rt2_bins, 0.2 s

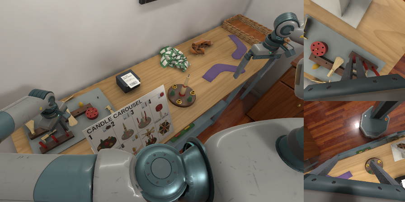R 501 -327 325, 0 0 -100, 0 100 0, 128. L 440 591 83, 0 0 -100, -93 38 0, 12. Base. Camera -1 299 885, 57 -17 -80, -18 -98 9

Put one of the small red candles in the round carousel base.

0 128 128 128 128 128 128 0 128 128 155 128 128 128 238 128 128 128
